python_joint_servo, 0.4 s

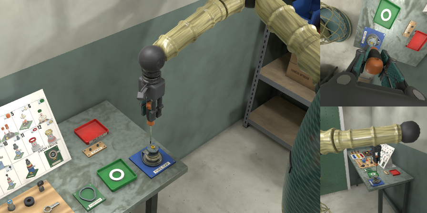R joints 104 60 68 118 91 80 0, 639 -285 257, -1 -3 -100, 85 -53 1, 30. Torso joints 808. Camera 411 780 1201, 14 -75 -64, -98 -22 4
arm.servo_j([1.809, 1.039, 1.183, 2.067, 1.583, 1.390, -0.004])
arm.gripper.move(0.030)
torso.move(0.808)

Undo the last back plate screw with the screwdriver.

arm.servo_j([1.814, 1.033, 1.175, 2.059, 1.603, 1.379, 0.812])
arm.gripper.move(0.022)
